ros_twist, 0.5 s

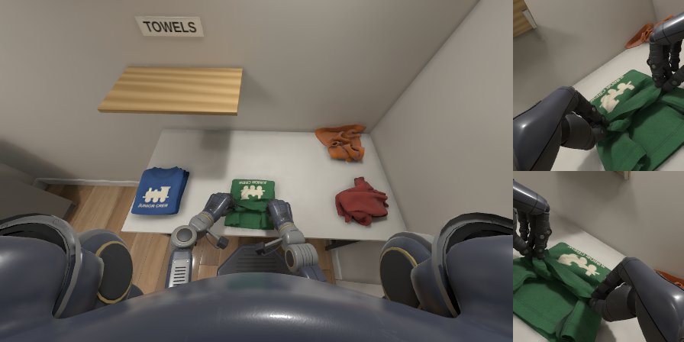R 301 -46 40, 35 24 -91, 92 9 38, 0, tips 15 39 124, 17 53 126, 4 52 125, -12 47 122, -28 49 109. L 319 93 41, 28 -31 -91, -88 30 -38, 0, tips 15 -40 124, 24 -49 125, 4 -52 126, -12 -47 122, -28 -49 109. Base. Head 0 60. Camera 97 0 695, 50 0 -87, 0 -100 0

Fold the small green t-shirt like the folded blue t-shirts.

right_twist: {linear: {x: -0.002, y: 0.001, z: 0.002}, angular: {x: 0.00, y: 0.08, z: 0.00}}
right_gripper: {position: 0.025}
right_thumb: {thumb_x: -0.007, thumb_y: -0.082, thumb_z: 0.022}
right_index: {index_x: 0.003, index_y: 0.067, index_z: 0.013}
right_middle: {middle_x: -0.001, middle_y: 0.046, middle_z: 0.007}
right_ring: {ring_x: -0.001, ring_y: 0.039, ring_z: 0.000}
right_little: {little_x: -0.001, little_y: 0.038, little_z: 0.000}
left_twist: {linear: {x: -0.002, y: 0.002, z: 0.001}, angular: {x: 0.02, y: 0.07, z: 0.00}}
left_gripper: {position: 0.026}
left_thumb: {thumb_x: -0.007, thumb_y: 0.082, thumb_z: 0.023}
left_index: {index_x: 0.003, index_y: -0.070, index_z: 0.014}
left_middle: {middle_x: -0.001, middle_y: -0.051, middle_z: 0.008}
left_ring: {ring_x: -0.001, ring_y: -0.039, ring_z: 0.001}
left_little: {little_x: -0.001, little_y: -0.043, little_z: 0.002}
cmd_vel: {linear: {x: 0.000, y: 0.000}, angular: {z: 0.000}}
head: {pan: 0.00, tilt: 0.00}
